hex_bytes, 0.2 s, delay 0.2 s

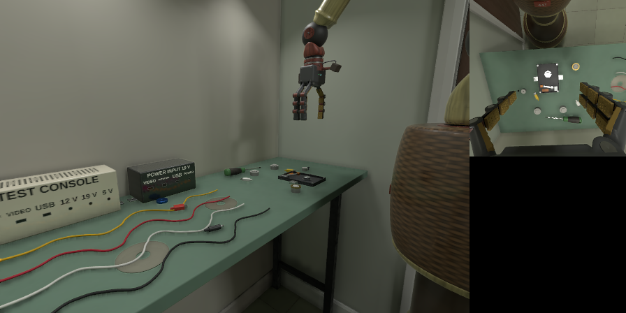R 271 34 823, 0 100 0, -73 0 -69, 132. Camera 1083, 0 19 98, 100 2 0

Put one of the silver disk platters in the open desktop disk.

7DA85D8278008008004DA
